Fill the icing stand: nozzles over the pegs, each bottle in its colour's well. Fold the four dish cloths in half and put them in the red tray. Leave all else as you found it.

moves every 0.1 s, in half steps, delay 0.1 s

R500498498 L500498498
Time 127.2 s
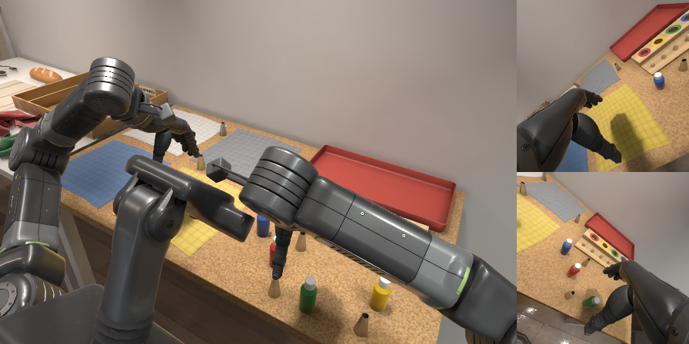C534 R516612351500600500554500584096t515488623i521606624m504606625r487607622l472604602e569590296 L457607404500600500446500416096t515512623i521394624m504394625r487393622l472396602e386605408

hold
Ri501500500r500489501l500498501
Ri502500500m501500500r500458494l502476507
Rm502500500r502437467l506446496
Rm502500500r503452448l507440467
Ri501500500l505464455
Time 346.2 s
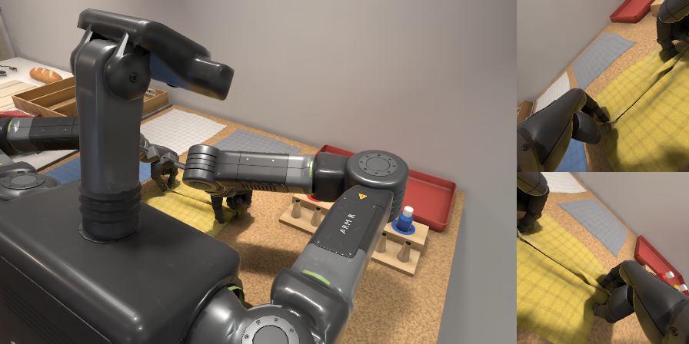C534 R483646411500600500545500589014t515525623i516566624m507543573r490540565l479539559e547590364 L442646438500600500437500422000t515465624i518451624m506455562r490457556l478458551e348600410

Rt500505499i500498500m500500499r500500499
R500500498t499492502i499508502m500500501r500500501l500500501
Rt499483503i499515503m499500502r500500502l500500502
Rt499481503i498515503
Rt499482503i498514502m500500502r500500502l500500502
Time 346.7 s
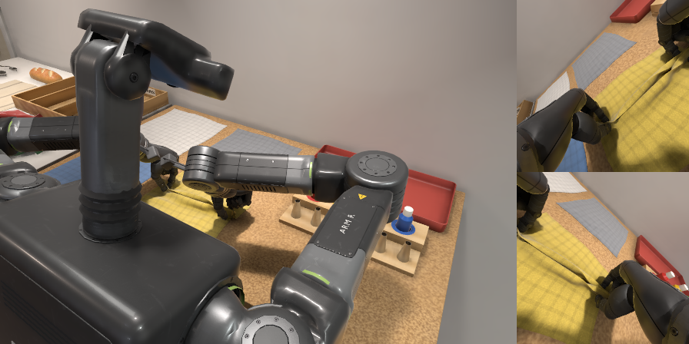C534 R483646411500600501545500589004t516534622i516563623m507543572r490540564l479539558e547591364 L442646438500600500437500422000t515465624i518451624m506455562r490457556l478458551e348600410

Rt499485502i498512501l500500501
Rt499487501i499510501
Ri499504501m500501501
Rt500484501i500506500
R501504496t500488501i500504500
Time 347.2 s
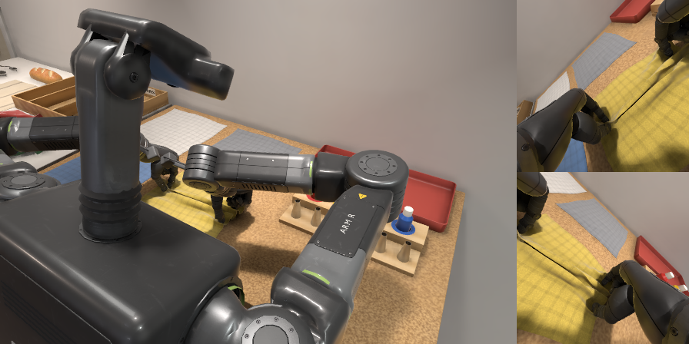C534 R483646411500600501545500589026t515519624i514578626m506543574r490540566l479539560e547590364 L442646438500600500437500422000t515465624i518451624m506455562r490457556l478458551e348600410

Rt500486500i500508500
Ri501501500
Rt500483499i501502500
Rt500485499
Rt500485498i500504499
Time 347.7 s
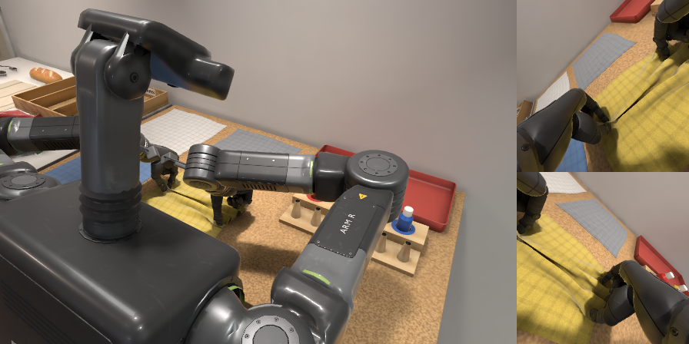C534 R483646412500600500545500589040t515509624i515584626m506544575r490540566l479539560e547590364 L442646438500600500437500422000t515465624i518451624m506455562r490457556l478458551e348600410

Rt500490498i500506499
Ri500506500
Rt500503501i501507500
Rt500507502i501510500
Rt500508502
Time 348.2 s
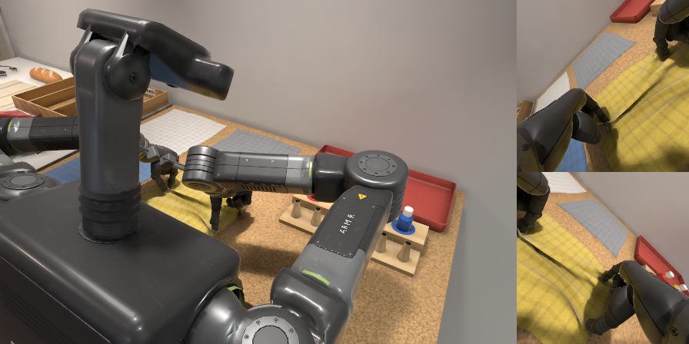C534 R483646411500600501545499589056t515494623i515588625m506544575r490540566l479539560e547590364 L442646438500600500437500422000t515464624i518451624m506455562r490457556l478458551e348600410

Rt500503501i500510499
Rt500503501i500507499
Rt500500501i500508499
Rt500501501i500501500
R502504498t500497500i499499500
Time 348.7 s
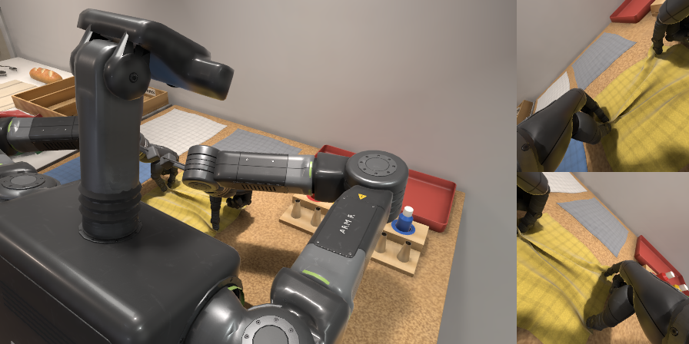C534 R483646411500600500545500589061t515496624i515602624m506544575r490540566l479539560e547590364 L442646438500600500437500422000t515465624i518451624m506455562r490457556l478458551e348600410

Ri499497501
Rt500493499i500502500
Rt500493498
Rt500493498
Rt500494498
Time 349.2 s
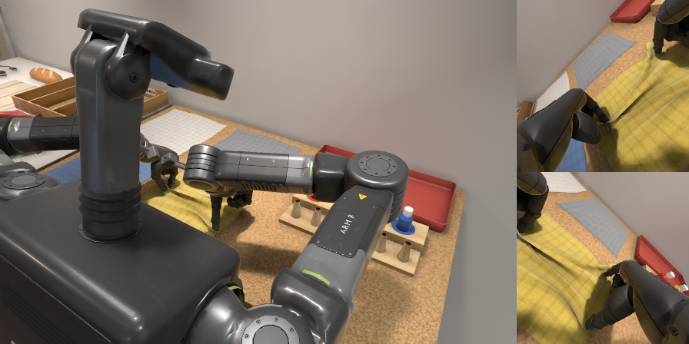C534 R483646411500600500545500589064t515493624i515602625m506544575r490540566l479539560e547591364 L442646438500600500437500422000t515465624i518451624m506455562r490457556l478458551e348600410

Rt500494498i500502500
Rt500496498
Rt501498499
Rt501500499
Rt501502500
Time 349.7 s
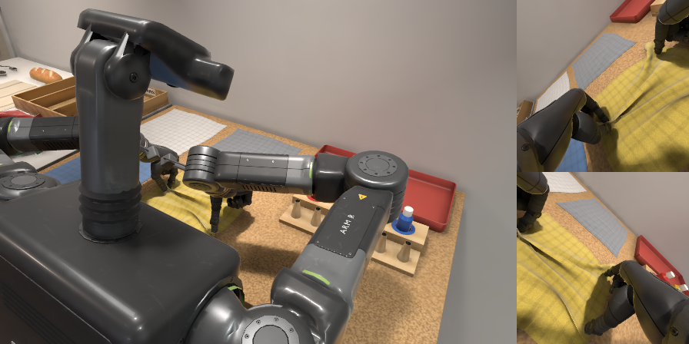C534 R483646411500600501545500589069t515489622i515602625m506544575r490540566l479539560e547591364 L442646438500600500437500422000t515465624i518451624m506455562r490457556l478458551e348600410

Rt501504501i500502499
Rt501506502
Rt501505502i500503499
hold
hold
Ri501502499
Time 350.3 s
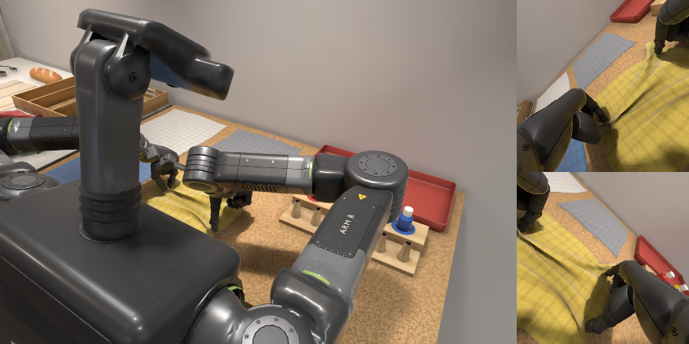C534 R483646411500600501545500589067t515491623i515603625m506544575r490540566l479539560e547591364 L442646438500600500437500422000t515465624i518451624m506455562r490457556l478458551e348600410

hold
hold
hold
hold
hold
Ri500503499
Rt500503501
Ri500503499
hold
Rt500503500
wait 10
Ri501501499
hold
hold
hold
Ri500502499
hold
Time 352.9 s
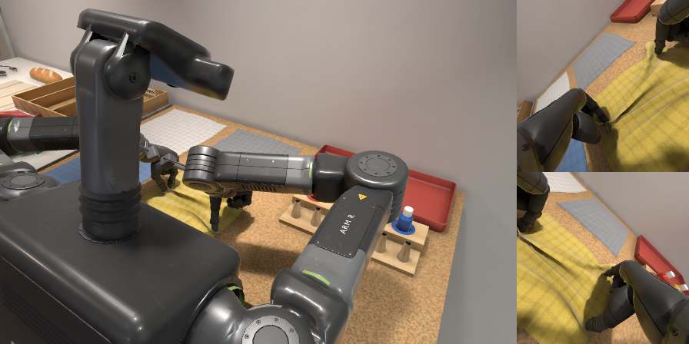C534 R483646411500600500545500589065t515493623i515602625m506544575r490540566l479539560e547591364 L442646438500600500437500422000t515465624i518451624m506455562r490457556l478458551e348600410

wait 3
Ri500503498
Ri500504498
Ri500505498
Rt500502500
Ri501505497
Ri501506497
hold
Rt499503501i500506497
Rt500502500
Rt500503501
Ri500505497
hold
Ri500505497
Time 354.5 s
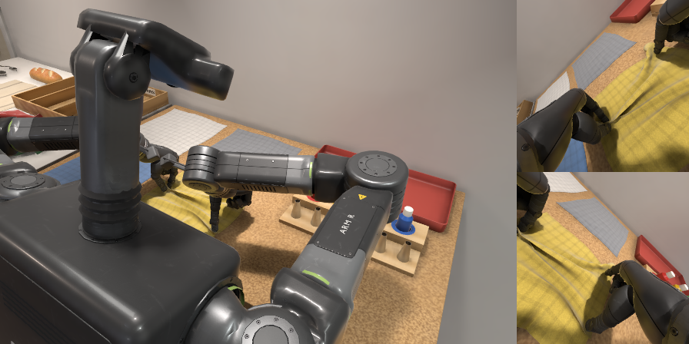C534 R483646411500600500545500589067t515493623i515605624m506544575r490540566l479539560e547591364 L442646438500600500437500422000t515465624i518451624m506455562r490457556l478458551e348600410

Rt500502500
hold
R500496498
R500488498
R498484498i500502499
R497482495t500499501i500498501
R499486496t500497501i500498501
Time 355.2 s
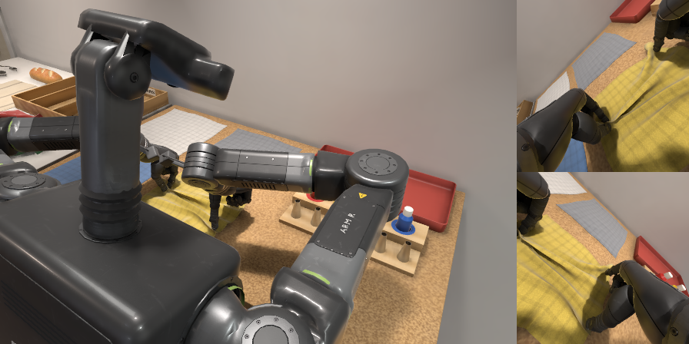C534 R483644411500600500545500589065t515494623i515605624m506544575r490540566l479539560e547590364 L442646438500600500437500422000t515465624i518451624m506455562r490457556l478458551e348600410

Rt500497500
Rt500498500
Rt500503500i500498500
Rt500509501i500492501
R500500498t500513500i500488500
Rt500512500i500487500
